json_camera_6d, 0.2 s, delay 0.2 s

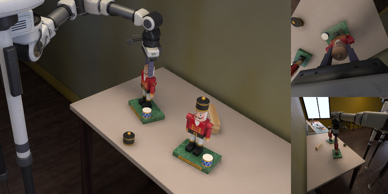R 14 -114 1728, -6 82 57, -22 -56 80, 42. Base. Camera 1080, 6 -83 -56
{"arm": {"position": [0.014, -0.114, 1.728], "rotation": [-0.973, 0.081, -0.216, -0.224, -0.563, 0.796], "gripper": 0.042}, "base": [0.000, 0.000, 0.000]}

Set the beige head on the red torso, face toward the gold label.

{"arm": {"position": [0.013, -0.105, 1.734], "rotation": [-0.974, 0.079, -0.214, -0.220, -0.562, 0.797], "gripper": 0.032}, "base": [0.000, 0.000, 0.000]}
